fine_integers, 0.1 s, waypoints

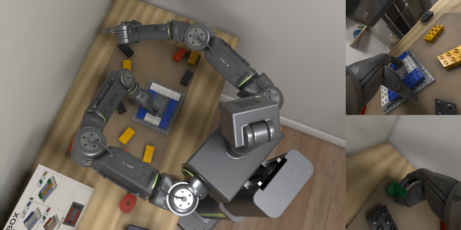R 662 -189 29, 0 0 -100, 34 -94 0, 27, tips 13 18 105, 21 58 105, 5 58 105, -8 36 47, -18 35 43. L 397 24 60, 0 0 -100, 94 33 0, 81, tips 12 10 103, 20 -89 104, 5 -88 105, -8 -34 56, -18 -32 50. Base. Camera 137 322 1346, 12 -27 -96, -73 -67 10
66227,-18905,2851,30940,5347,18,2681,1322,1835,10472,2057,5779,10504,523,5774,10538,-847,3618,4725,-1827,3473,4311,39676,2448,5952,18145,25641,12,8060,1244,984,10344,1966,-8882,10439,541,-8845,10542,-847,-3357,5583,-1818,-3231,4991,0,0,0

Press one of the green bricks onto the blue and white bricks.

66236,-18899,3255,30944,5375,-116,1241,1462,3404,10133,1894,5031,10411,530,5021,10301,-859,3597,4688,-1762,3378,4321,39713,2508,6094,18127,25629,-77,8060,1244,784,10444,1966,-8382,10539,541,-8545,10542,-852,-3365,5605,-1880,-3241,5058,4,-8,-2
